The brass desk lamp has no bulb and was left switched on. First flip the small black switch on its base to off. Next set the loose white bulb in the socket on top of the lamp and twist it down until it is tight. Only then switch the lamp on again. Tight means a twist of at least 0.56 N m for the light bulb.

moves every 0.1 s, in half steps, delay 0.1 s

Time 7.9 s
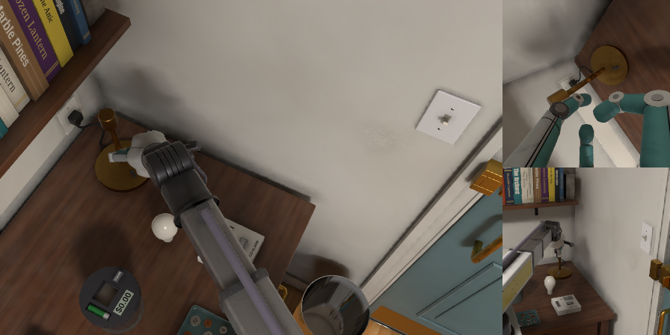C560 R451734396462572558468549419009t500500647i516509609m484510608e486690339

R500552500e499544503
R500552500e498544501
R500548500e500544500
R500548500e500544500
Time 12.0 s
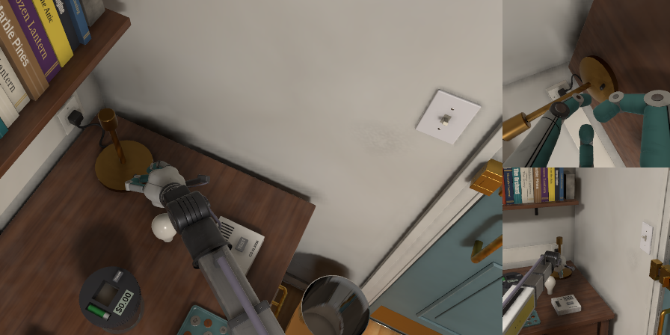C560 R453759396456558569463558427009t500500647i516509609m484510608e492724332

hold
Rt500499500m500500501
Rt500488505i503502511m497502512
Rt500461508i518510530m483510531
Rt500436504i540523537m460523537
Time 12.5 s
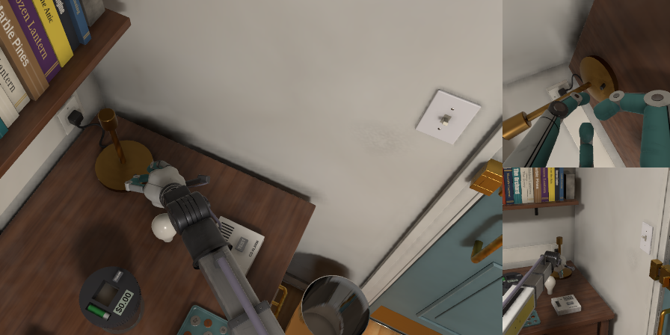C560 R453759396456558569463558427025t500486652i520512622m480512622e492724332

Rt500439497i548528525m452527525
Rt500455491i535520509m465520509
Rt500477493i520511499m480511499
hold
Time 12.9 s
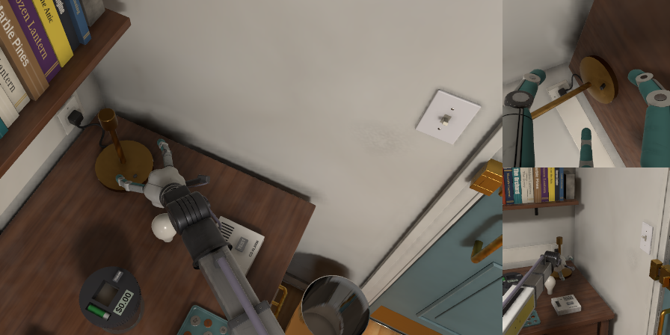C560 R453759396456558569463558427135t500424649i565538648m435538648e492724332

hold
hold
hold
R504472495500508529500t500506500i498499500m502499500
